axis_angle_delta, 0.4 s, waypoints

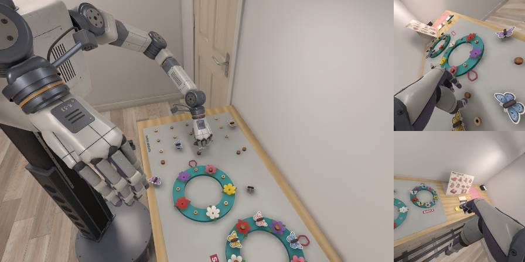R 451 -221 505, 0 0 -100, 98 -21 0, 96, tips 15 -12 123, 21 106 124, 4 106 125, -13 107 122, -28 104 102. L 447 274 59, 0 0 -100, -56 83 0, 17, tips 15 -24 124, 15 -69 126, 6 -43 74, -10 -40 66, -21 -39 59. Base. Camera 649 -390 800, -22 70 -68, 95 30 0

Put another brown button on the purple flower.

right position: 0.0 0.0 0.0
left position: 0.2 -0.1 -3.4; rotation: 0.56 -0.63 -0.54 0.5; gripper: 1.7; thumb: 0.0 0.1 0.1; index: 0.0 0.0 0.0; middle: 0.0 0.0 -0.1; ring: 0.0 0.0 0.0; little: 0.0 0.0 0.0
base: 0.0 0.0 0.0
